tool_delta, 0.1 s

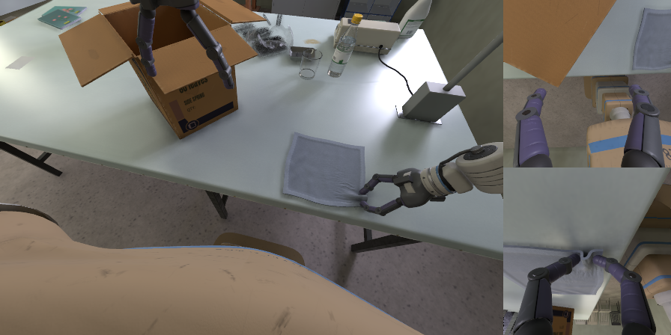R 317 480 177, -40 91 11, -26 0 -97, 19, tips 0 -19 144, 0 17 144. L -113 192 300, 0 100 0, 97 0 -24, 126, tips 0 75 146, 0 -74 147. Head 14 60. Camera 1255, 0 87 50, 100 0 0

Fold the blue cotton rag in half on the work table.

R502501502500500500481t500511496i500486495 L500500500500500500500
